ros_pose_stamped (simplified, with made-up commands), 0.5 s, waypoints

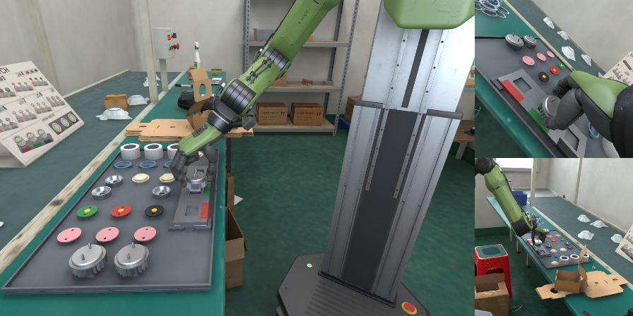R 366 -396 813, 2 -4 -100, 78 -63 4, 47, tips 16 16 125, 24 77 125, 6 78 126, -10 43 55. Base. Camera 820 0 1150, -77 -47 -43, -53 85 1
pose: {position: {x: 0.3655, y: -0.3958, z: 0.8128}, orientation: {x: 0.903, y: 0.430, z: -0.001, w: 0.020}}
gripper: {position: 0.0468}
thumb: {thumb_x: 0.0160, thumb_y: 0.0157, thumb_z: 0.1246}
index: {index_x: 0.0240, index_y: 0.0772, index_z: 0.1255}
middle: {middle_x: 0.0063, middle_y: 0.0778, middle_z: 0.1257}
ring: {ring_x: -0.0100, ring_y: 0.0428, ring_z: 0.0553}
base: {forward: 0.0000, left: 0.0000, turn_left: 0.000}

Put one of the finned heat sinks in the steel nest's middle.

pose: {position: {x: 0.3657, y: -0.3970, z: 0.8037}, orientation: {x: 0.899, y: 0.438, z: -0.009, w: 0.022}}
gripper: {position: 0.0322}
thumb: {thumb_x: 0.0187, thumb_y: 0.0486, thumb_z: 0.1155}
index: {index_x: 0.0227, index_y: 0.0610, index_z: 0.1225}
middle: {middle_x: 0.0053, middle_y: 0.0605, middle_z: 0.1204}
ring: {ring_x: -0.0100, ring_y: 0.0429, ring_z: 0.0552}
